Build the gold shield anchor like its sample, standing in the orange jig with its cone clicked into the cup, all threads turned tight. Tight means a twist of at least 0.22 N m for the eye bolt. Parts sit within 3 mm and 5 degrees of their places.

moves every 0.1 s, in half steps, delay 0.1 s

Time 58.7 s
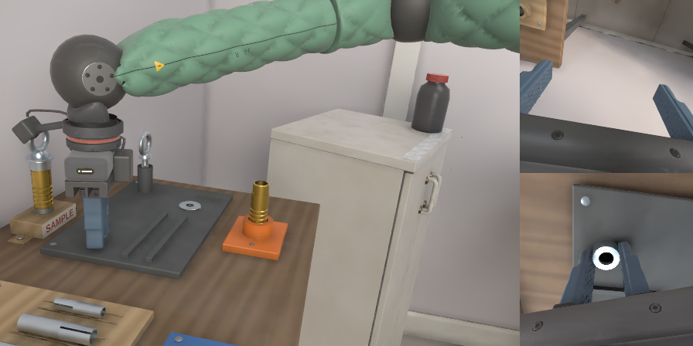C519 R451577384500600500484500599027e562490439 L417521246500600500485500401110e491480144

R504484499500498500500
R522466505500492500500
R543450511500482500500
R574442520500470500500
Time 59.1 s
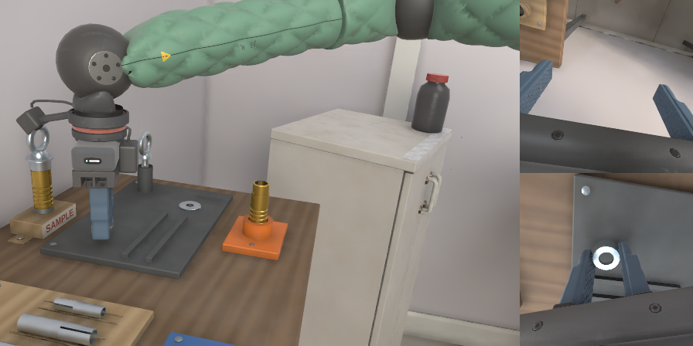C519 R454572384500600500479500598027e564489440 L417521247500600500485500401110e491480144

R599438525500460500500e578480537
R611444528500456500500
R613448528500452498500
R612456530500452498500
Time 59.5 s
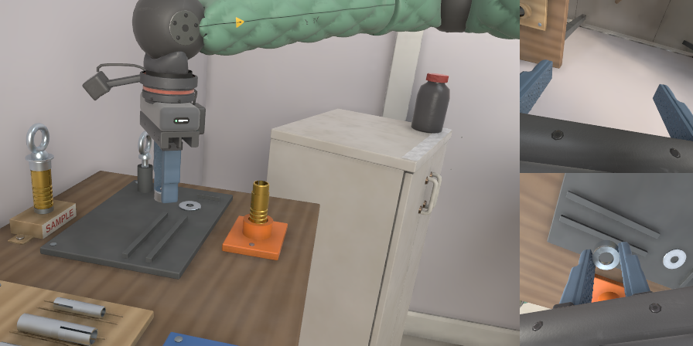C519 R476560390499600500451499587027e583485449 L418521246500600500485500401110e491480144

R612462530500452498500
R604472528500456498500e592508521
R589486523500462498500e575506514
R560500515500474498500
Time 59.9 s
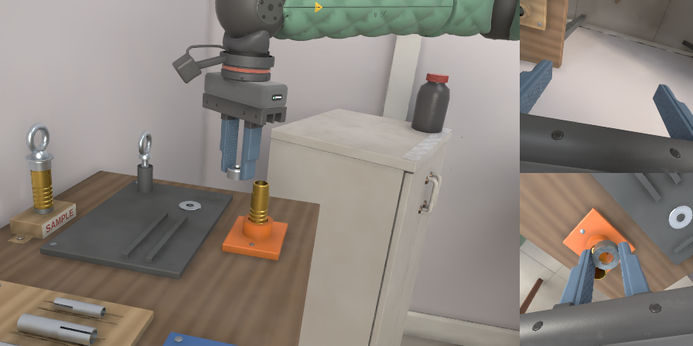C519 R498553397499600500424499565027e608487456 L417521246500600500485500401110e491480144

R533512507500488498500
R512508501500496498500
R504502499
hold
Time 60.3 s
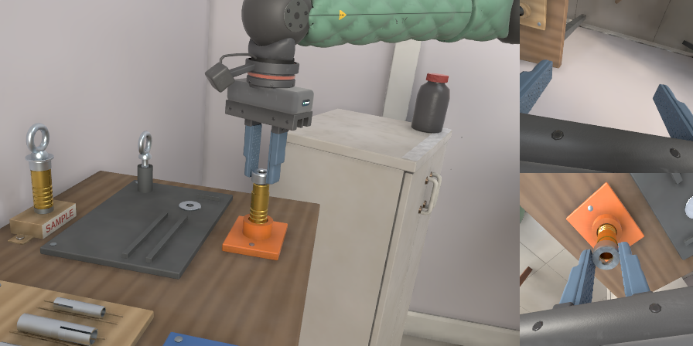C519 R504555398500600500419500558027e616488457 L417521246500600500485500401110e491480144

hold
R502502498
R502508498
R502512498
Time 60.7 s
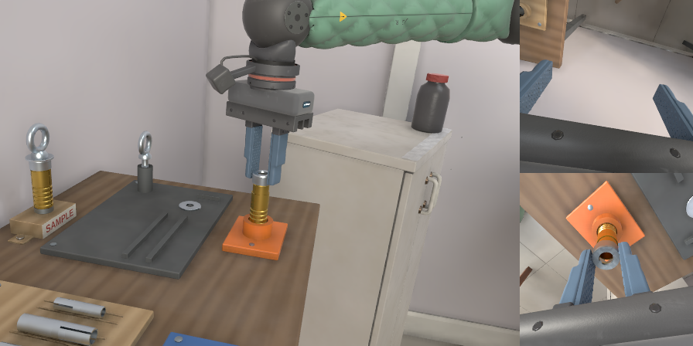C519 R505556399500600500419500558027e616488457 L417521247500600500485500401110e491480144

R502512500
R502508498
R502506498
hold
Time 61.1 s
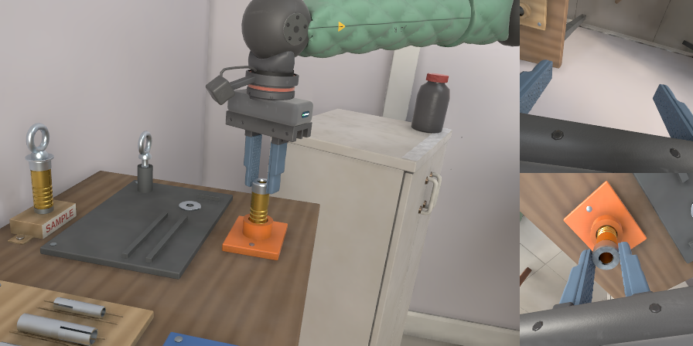C519 R505559399500600500419500558027e616489457 L417521247500600500485500401110e491480144

hold
hold
R502500498500500500513
hold
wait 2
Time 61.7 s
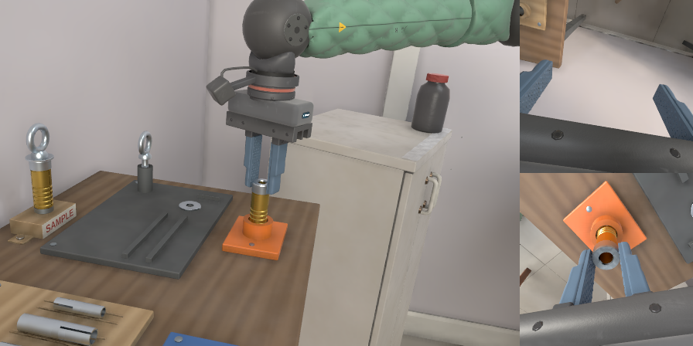C519 R505559399500600500419500558027e616489457 L417521246500600500485500401110e491480144

hold
hold
R501492496
R501484496
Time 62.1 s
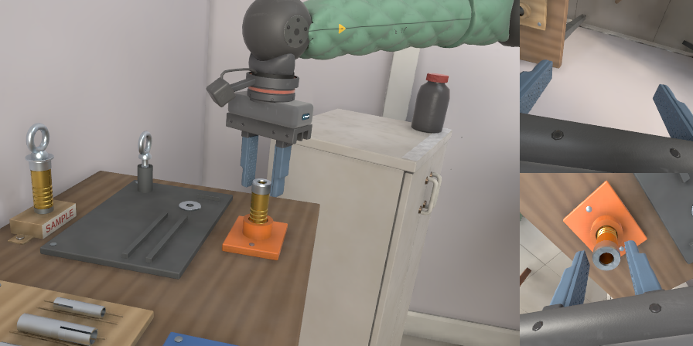C519 R505560399500600500419500558040e616489457 L417521246500600500485500401110e491480144

R495474503500496500500
R483466513500490500500
R459472528500480500508
R428488550500468500500e442490492
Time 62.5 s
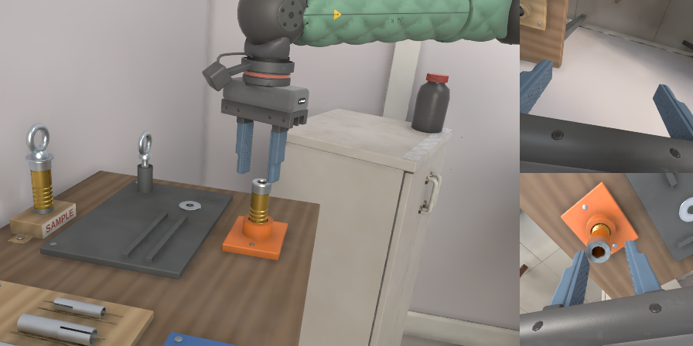C519 R502555401500600500416500554040e616488457 L417521246500600500485500401110e491480144

R409512563500460500500e427492489
R409536561502458500500e423498486
R423554553502464500500e426506484
R449564536500476500500e443514488
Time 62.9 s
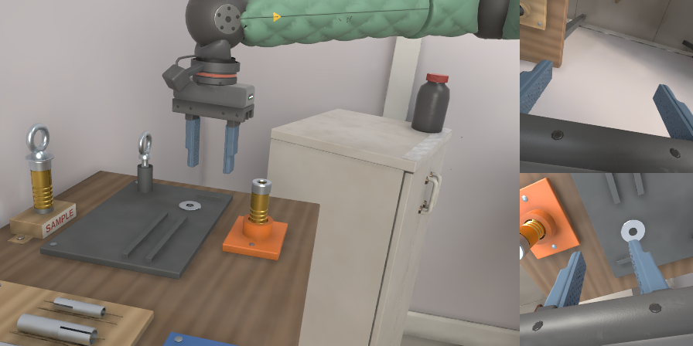C519 R483560414501600500404501527048e603487455 L417521247500600500485500401110e491480144

R471558520500484502500e453512488
R490542508e467510491
R500522502e479514493 Le493506515
R500506498502500500500
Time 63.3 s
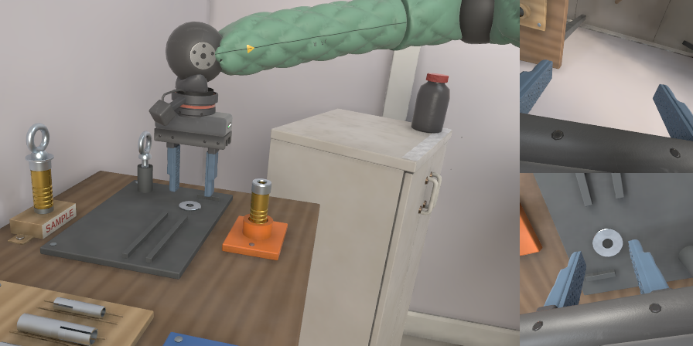C519 R477571418500600499402501518048e597489454 L418521247500600500485500401110e491481144

hold
hold
hold
R500506498
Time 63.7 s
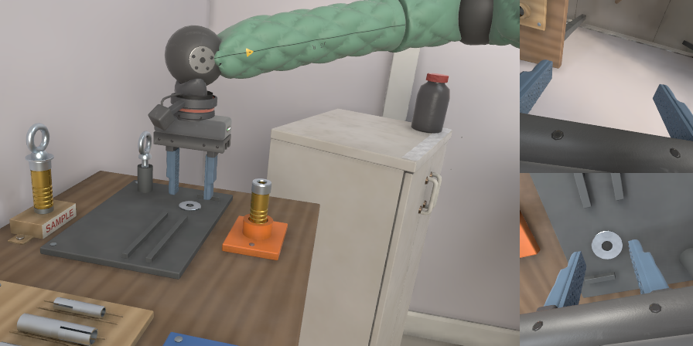C519 R477572418500600500402500517048e596489453 L417521246500600500485500401110e491479144

R500516498
R502518498
R502514498
R502510498
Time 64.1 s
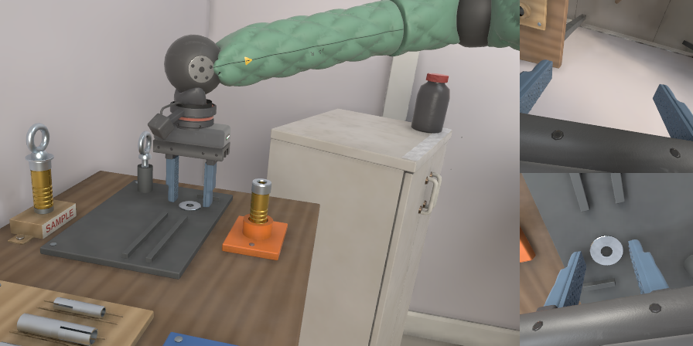C519 R477576418500600500402500518048e595490453 L417521246500600500485500401110e491479144

R500504498
hold
R500498498500500500482
hold
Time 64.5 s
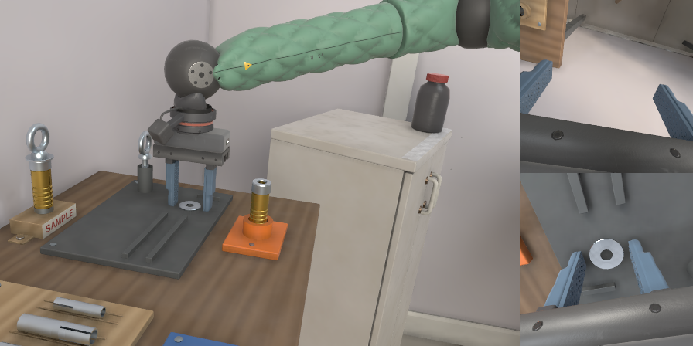C519 R477578418500600500402500518048e595491453 L417521246500600500485500401110e491479144

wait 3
R502498498500500500494
hold
hold
R502492498
R503482497
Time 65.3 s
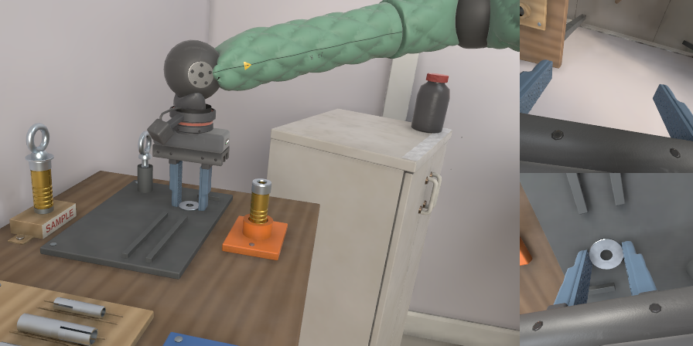C519 R477578418500600500402500518034e595491453 L417521246500600500485500401110e491479144

R508460493
R517438485
R542424468
R565418452
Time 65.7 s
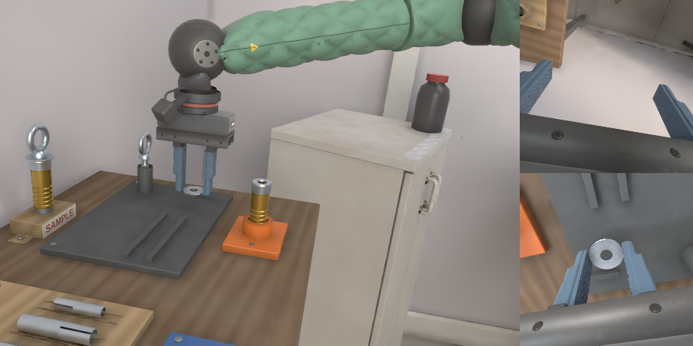C519 R479568416500600500402500518034e598489454 L417521247500600500485500401110e491479144

R579422445e547486510
R584436440e542486507
R580458441
R568480451
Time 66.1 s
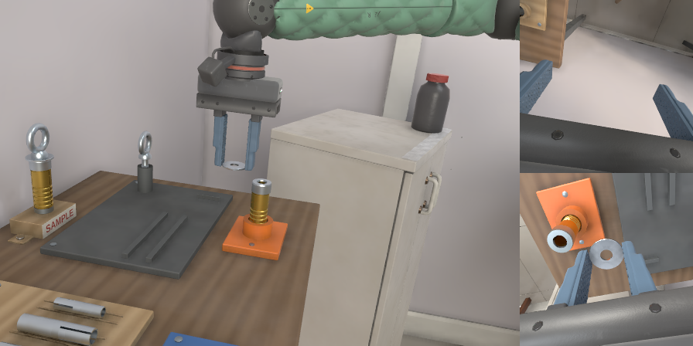C519 R494554406499600500402499518034e610486456 L418521246500600500485500401110e491479144

R546500467
R524512483500500500500
R510510492
R503502497
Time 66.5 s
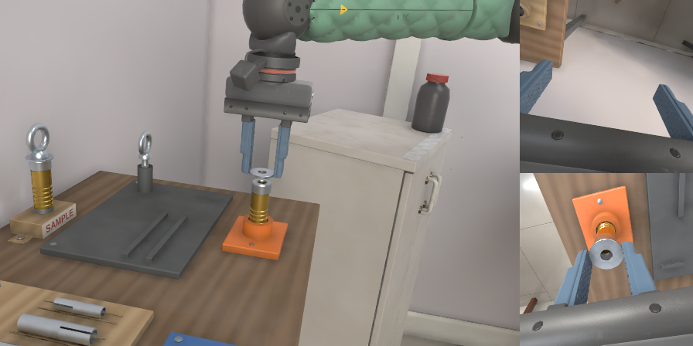C519 R505554398500600500402500518034e616488457 L417521246500600500485500401110e491480144

hold
hold
R502502498
R502508498
R502510500
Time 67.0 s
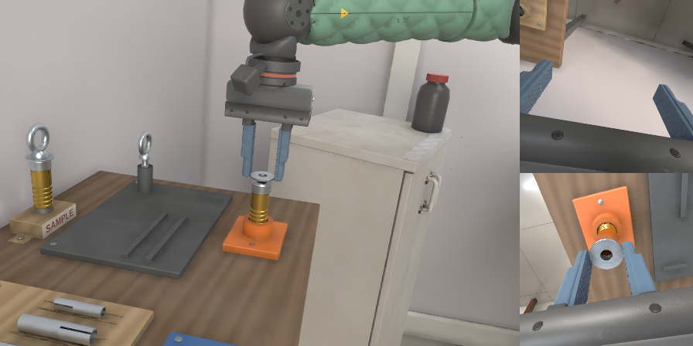C519 R505555398500600500402500518034e617488457 L417521246500600500485500401110e491480144

R502508500
R502502498
hold
hold
R500498498500500500512
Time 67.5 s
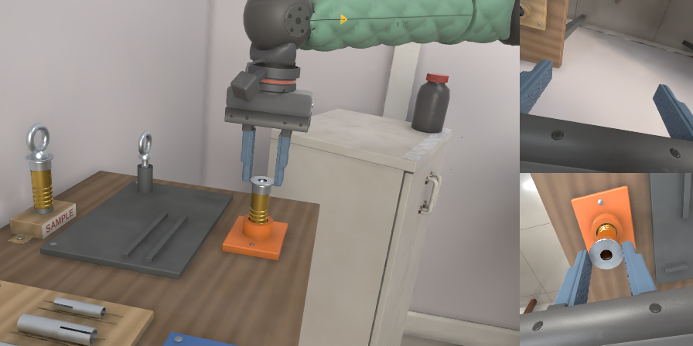C519 R505557399500600500402500518034e617488457 L417521246500600500485500401110e491480144

hold
hold
hold
R503494497
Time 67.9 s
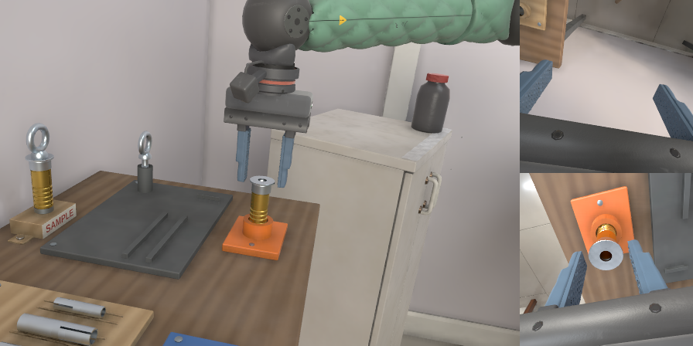C519 R505557399500600500402500518046e616489457 L417521247500600500485500401110e491480144

R503486497
R491478506
R469468522
R443466539500500500484
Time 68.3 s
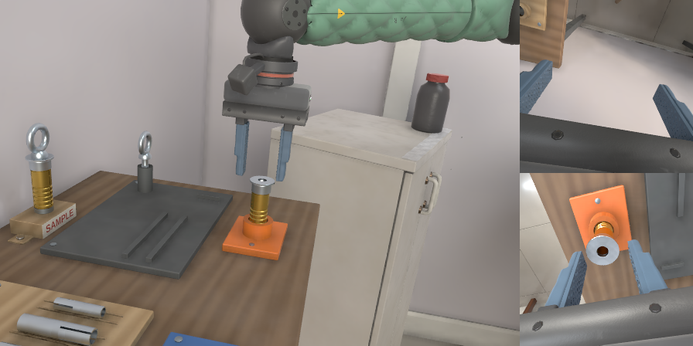C519 R503554400500600500402500517046e616488457 L417521246500600500485500401110e491480144

R419472552e437484491
R405476562e421480485
R400480567e418482483
R400484567e416490480
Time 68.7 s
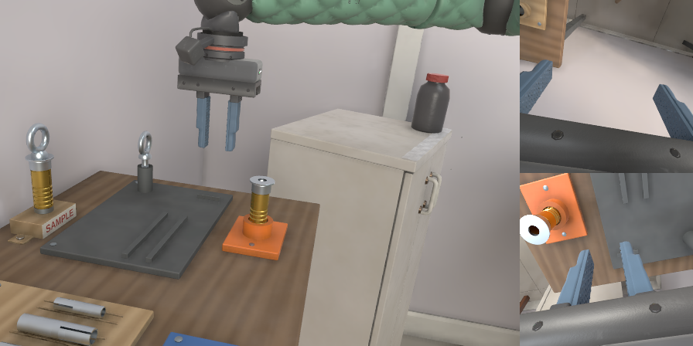C519 R484549412500600500402500518030e605485455 L417521247500600500485500401110e491479144

R400484569e407488474
R409488563
R419492554
R440496541
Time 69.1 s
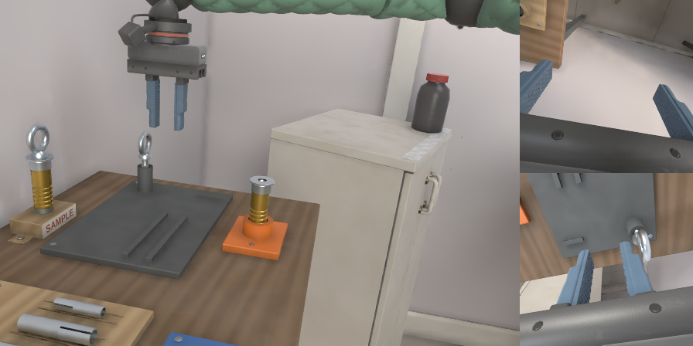C519 R463547427500600500402501518030e590482451 L417521247500600500485500401110e491480144

R462500527
R481500512
hold
hold
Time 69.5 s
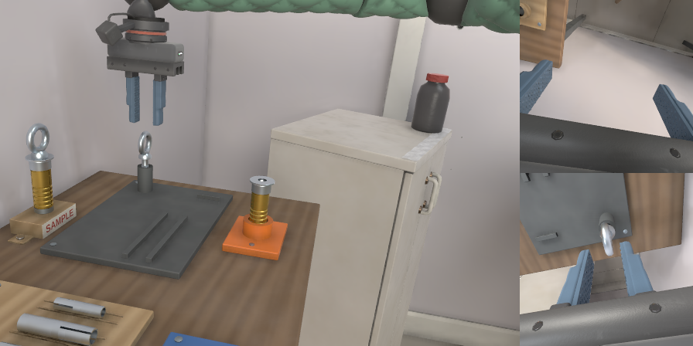C519 R455548432500600500402500518030e582482448 L417521247500600500485500401110e491479144

hold
hold
R500512498
R500526498500502500500
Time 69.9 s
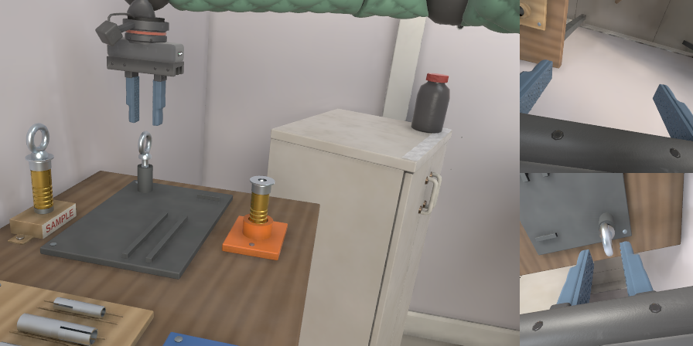C519 R455548432500600500402500518030e582482448 L417521246500600500485500401110e491479143

R500534498
R500532498
R501530496
R501522496
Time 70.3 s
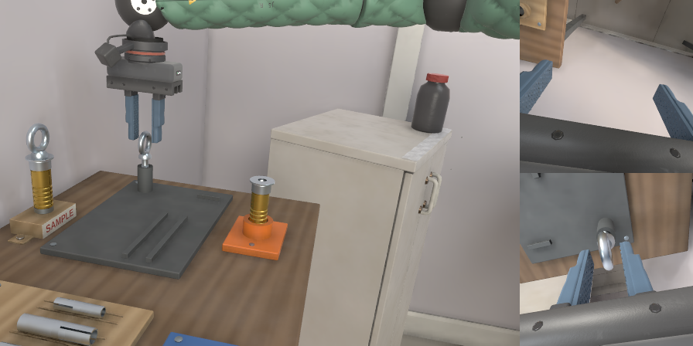C519 R455556432500600500402500518030e581485448 L417521247500600500485500401110e491479144

R502510498
R502506498
hold
hold
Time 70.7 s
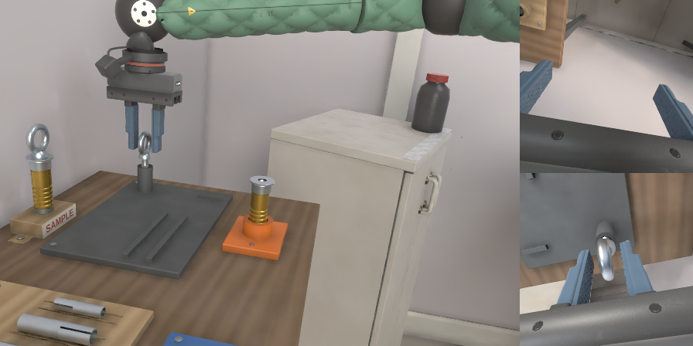C519 R455559432500600500402500518030e580486448 L417521246500600500485500401110e491479144

R502496498500502500470
hold
hold
hold
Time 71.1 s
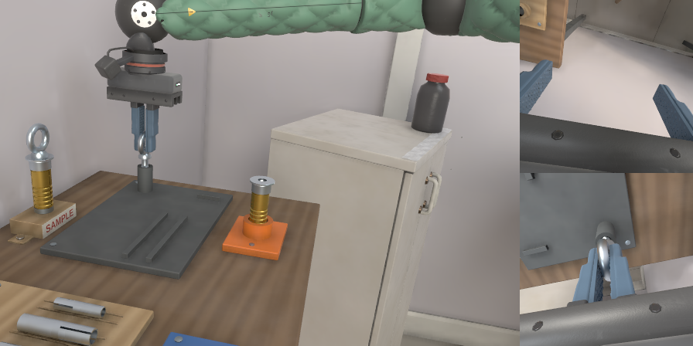C519 R455559432500600500402500519009e580486448 L417521246500600500485500401110e491479144

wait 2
R502486498e481492492
R502474498
R500454498
R505436495
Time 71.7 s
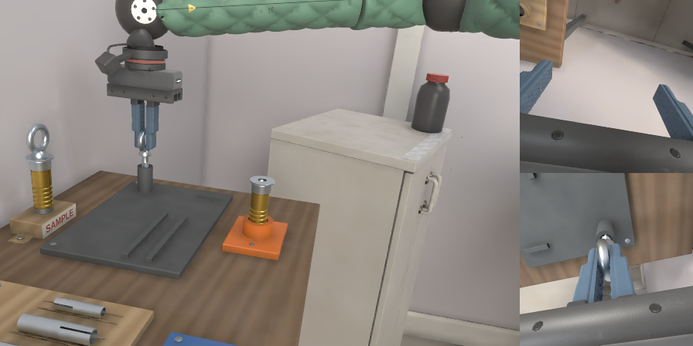C519 R455558432500600500402500519009e581484448 L417521247500600500485500401110e491479143

R524426483500492500500
R548430467500484500500
R576444449498476498500
R593462436500468498500
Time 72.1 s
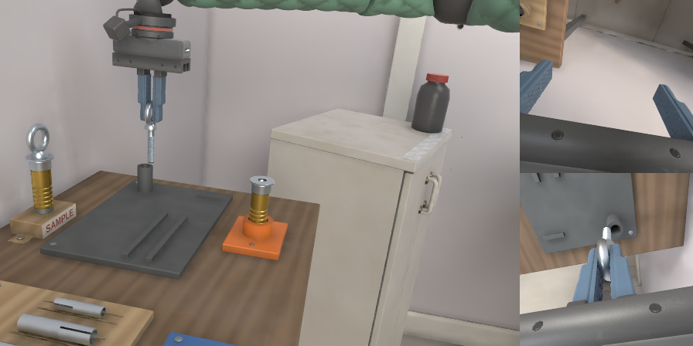C519 R460544429499600500401499514009e586481450 L417521247500600500485500401110e491479143

R603476430500464498500e554498516
R605480428498464498500
R605482428498464498500
R605486428498464498500
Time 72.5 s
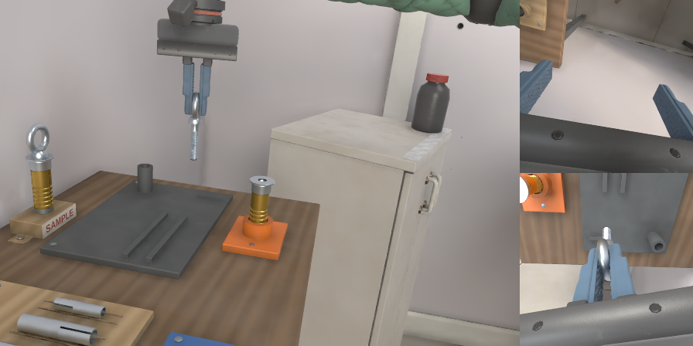C519 R481538415500600501401500488009e602481454 L418521246500600500485500401110e491479144

R593490436498468498500
R579494445500474500500
R555498463500482500500
R532502476498488498500
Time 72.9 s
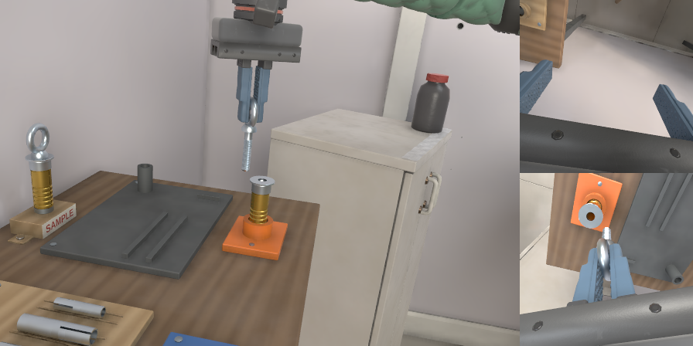C519 R501536401500600501406500465009e614484457 L417521246500600500485500401110e491479144

R515502487
hold
R502496498
hold
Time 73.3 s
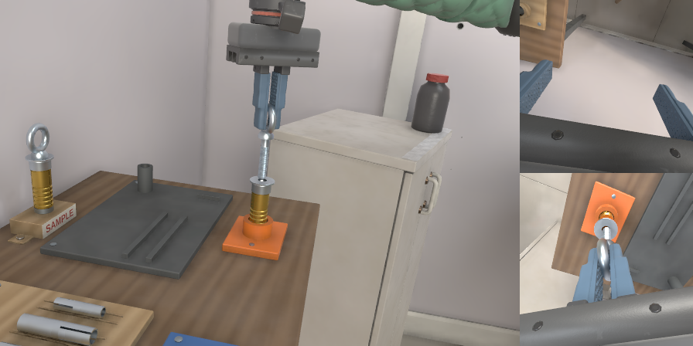C519 R504537398501600500408501460009e616485457 L417521247500600500485500401110e491479144

hold
R502498498498500502500
R502502500
R504504501498500500500
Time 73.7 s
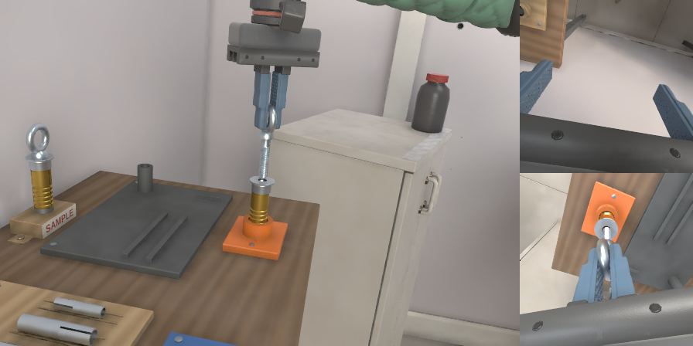C519 R505537399501600500408500460009e617485457 L417521247500600500485500401110e491479144

R502504498
R500504498e488496499
R500502498e488494499
R503500497e490498500
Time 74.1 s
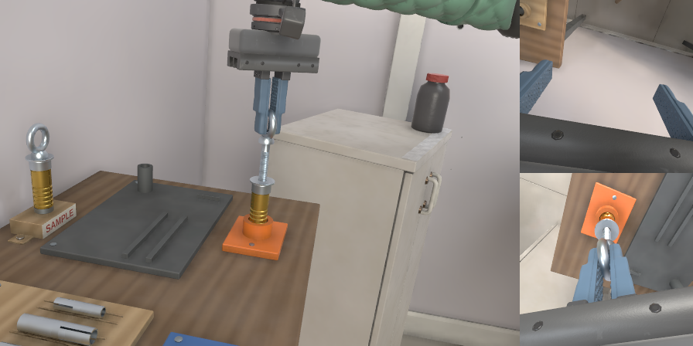C519 R505539399501600498408500460009e618486457 L417521247500600500485500401110e491479144

R503498497e490500500
Re488500499
hold
R502498498
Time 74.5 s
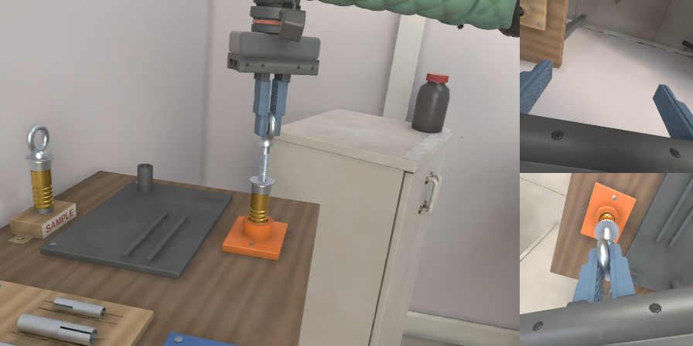C519 R505539399500600498408500460009e618485457 L417521246500600500485500401110e491479144

R502510498
R500524498
R500530498
R502532498
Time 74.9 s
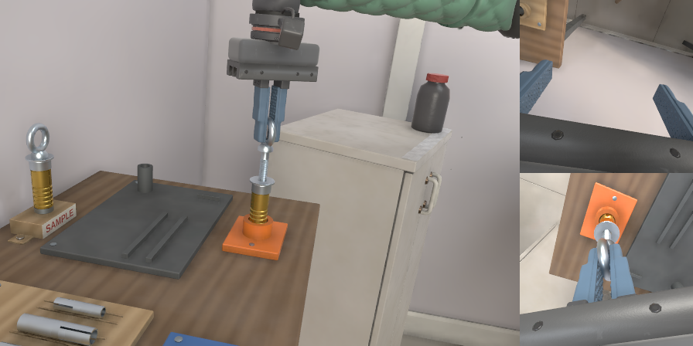C519 R505542399501600498408500460009e618486457 L417521246500600500485500401110e491479144

R502528498
R502520498
R503514497
R501510496500506500500
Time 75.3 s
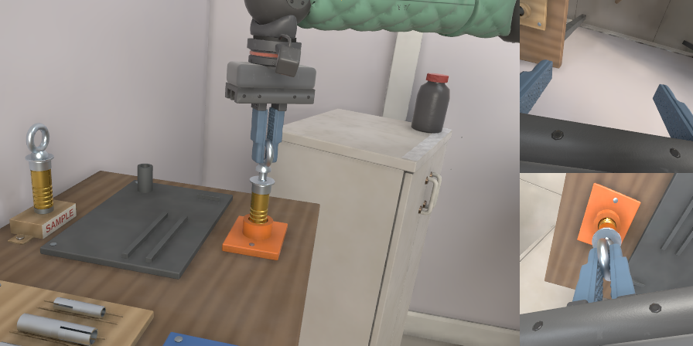C519 R505549399501600498408500460009e617488457 L417521247500600500485500401110e491479144

R500506498500532500500
R502506498500562500500e488494498
R502506498500586502500
R502506498500598502500
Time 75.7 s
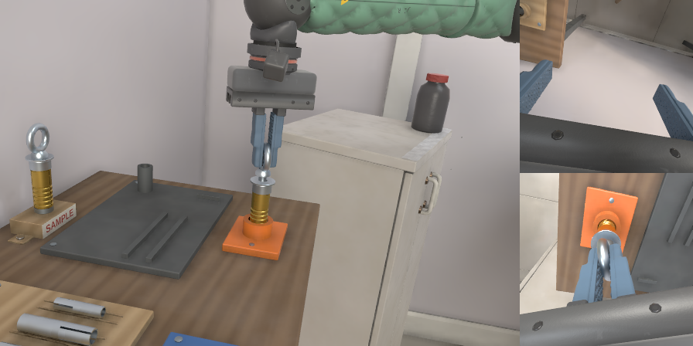C519 R505551399500600498401500483009e617487457 L418521246500600500485500401110e491479144

R502506498500604500500
R502506498500604500500
R502506498500604500500e490500500
R502504498500604500500
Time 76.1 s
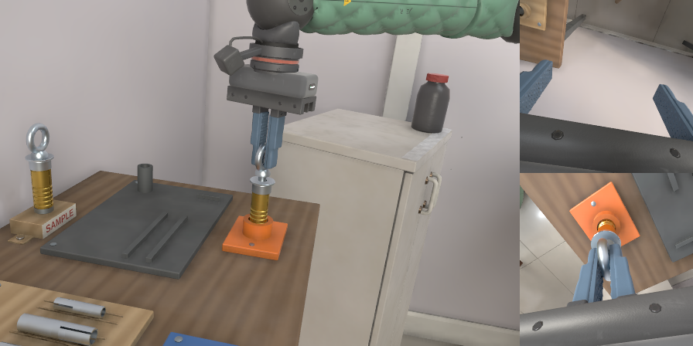C519 R505551399499600499418500557009e618488457 L417521246500600500485500401110e491479144

R502504498502602500500
R503502497502594500500e486500499
R502502498502564500500
R502502498500528500500
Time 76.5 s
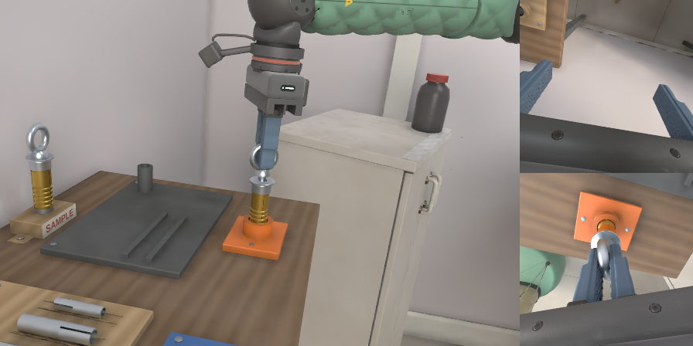C519 R505551399498600500479500598009e618488457 L417521246500600500485500401110e491479144

hold
hold
R502498498502460500500
R502494498502420500500
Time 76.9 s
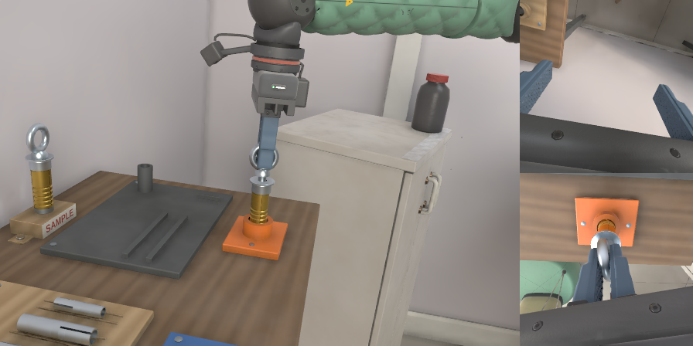C519 R505551399498600500491500600009e618488457 L417521246500600500485500401110e491479144

R502492498500402500500e488494498
R502492498500400500500e484492497
R502490498502396500500e488498499
R502490498502396500500e486500499
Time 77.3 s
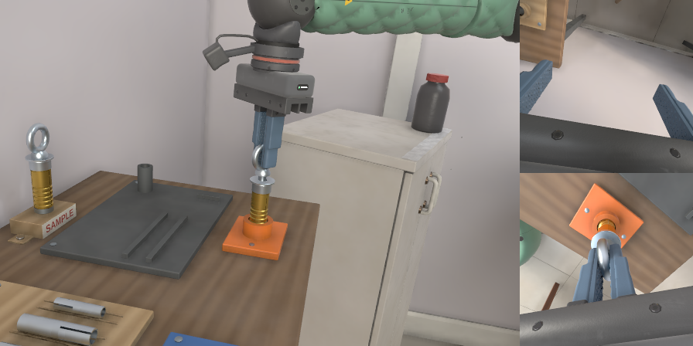C519 R505550399498600499430500572009e618487457 L417521247500600500485500401110e491479144

R502492498502396500500e480496496
R500494498500396500500e484494499
R500494498500404500500
R500494498500418500500
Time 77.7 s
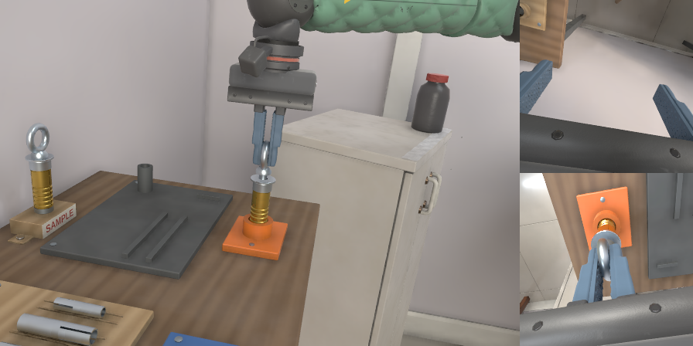C519 R505550399499600498400499502009e618487457 L417521246500600500485500401110e491480144

R502496498502448498500
R502494498502478500500
R502494498500496500500
hold
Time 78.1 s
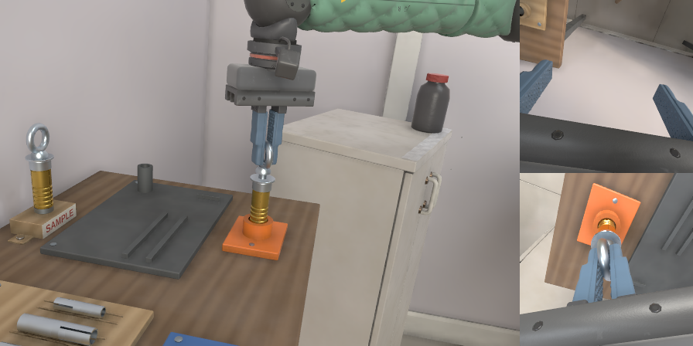C519 R505550399500600499408500461009e618487457 L417521246500600500485500401110e491479144

hold
R503496497
R502500498
R502502498
R502504498
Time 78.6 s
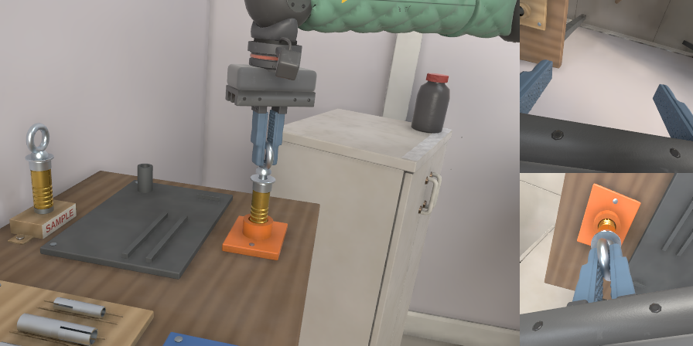C519 R505550399500600498408500461009e618487457 L417521246500600500485500401110e491479144

R502504498500522500500
R502504498500552500500
R502506498500578500500
R502506498500596500500e486498497
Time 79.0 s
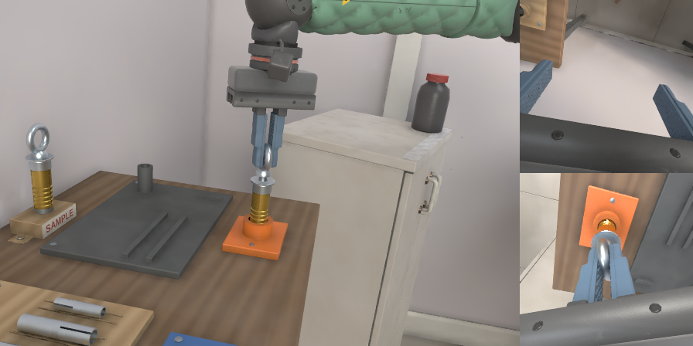C519 R505551399500600498402499478009e618488457 L418521246500600500485500401110e491479144

R502506498500602500500
R502506498500606500500
R502506498500606500500
R502504498500608500500e484496497
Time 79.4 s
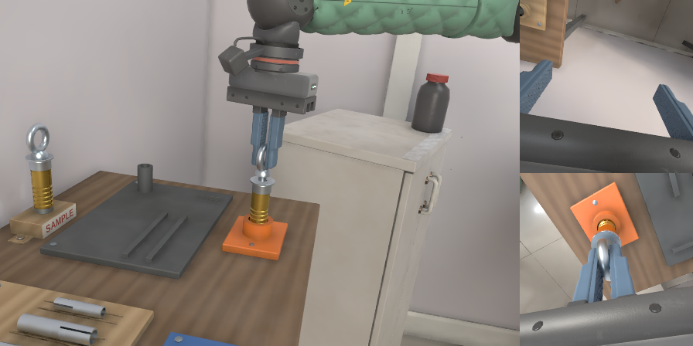C519 R505551399499600498414500550009e618488457 L417521246500600500485500401110e491479144

R502504498500602500500
R502502498502598500500
R502502498502576500500
R502502498502540500500
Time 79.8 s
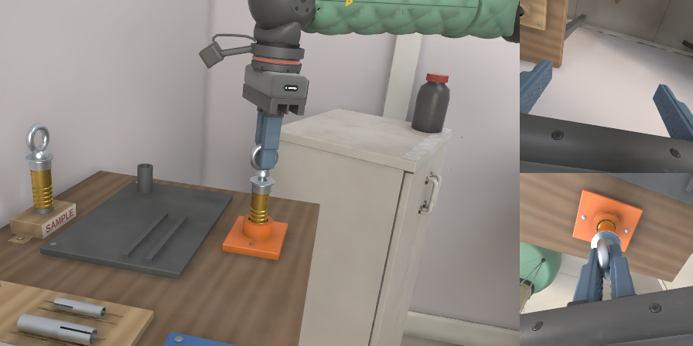C519 R505551399498600500474500597009e618488457 L417521246500600500485500401110e491480144

hold
hold
R502498498500462500500
R502494498500422500500e490496500
